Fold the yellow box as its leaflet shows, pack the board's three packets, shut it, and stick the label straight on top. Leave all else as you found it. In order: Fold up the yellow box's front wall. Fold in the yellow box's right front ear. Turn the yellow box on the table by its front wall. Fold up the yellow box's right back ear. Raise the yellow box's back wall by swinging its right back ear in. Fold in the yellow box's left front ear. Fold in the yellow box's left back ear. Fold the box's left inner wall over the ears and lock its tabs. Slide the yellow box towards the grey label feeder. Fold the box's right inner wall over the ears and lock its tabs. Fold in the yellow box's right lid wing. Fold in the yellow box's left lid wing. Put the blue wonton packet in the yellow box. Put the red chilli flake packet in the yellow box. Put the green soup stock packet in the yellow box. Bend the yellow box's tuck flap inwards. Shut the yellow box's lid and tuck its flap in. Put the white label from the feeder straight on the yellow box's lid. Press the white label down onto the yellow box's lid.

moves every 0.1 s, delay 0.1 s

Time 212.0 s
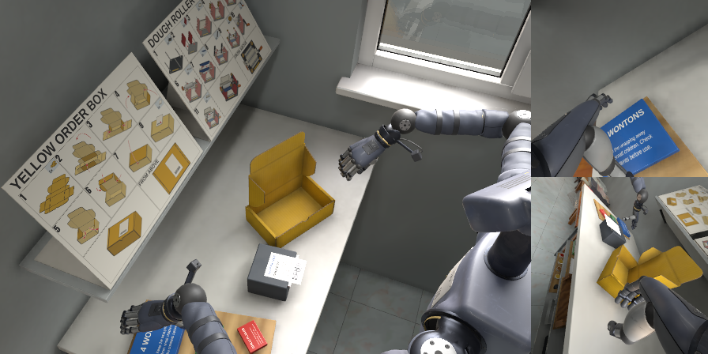C549 R569795505477596515418489444032t515523624i521570625m504570626r487571622l473573609e676742501 L434805387500600499599500485096t515536607i521370607m504370608r488369605l470377586e500742315

L498515500501501500500t500496504m500505504r500505504
L498516501t500497503i500504503m500505504r500504504
L499513500t500497502
L500506500t500497502
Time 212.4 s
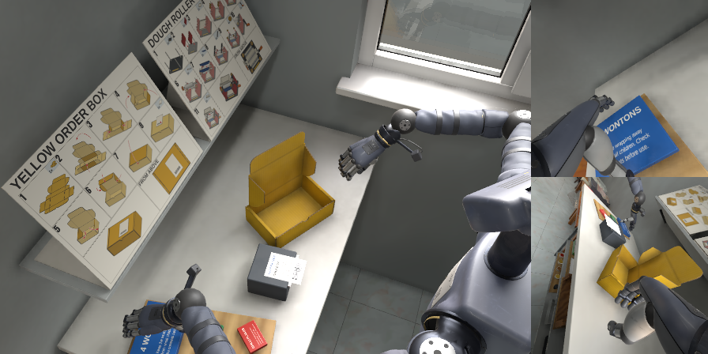C549 R569795505477596515418489444032t515523624i521570625m504570626r487571622l473573609e676742501 L434811387500600500599500484096t515531612i521377612m504375613r488375610l471381591e500744316

R500500500 Lt500499500m501500500
Lt500501499m500501500
Lt500497502i500504503m500505504r500506504l500503503
Lt500497502
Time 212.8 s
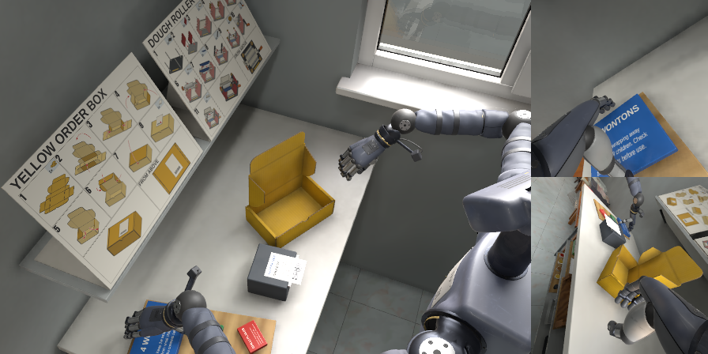C549 R569795505477596515418489444032t515523624i521570625m504570626r487571622l473573609e676742501 L434812387500600500599500484096t515530612i521379614m504378615r488378612l471382591e500745316

Li500504503r500506504l500503503
Lt500498501i500504503m500505503r500505503l500504503
Lt500497502i500504503m500505503r500505503l500504503
Lt500496502i500504503m500505503r500505503l500504504
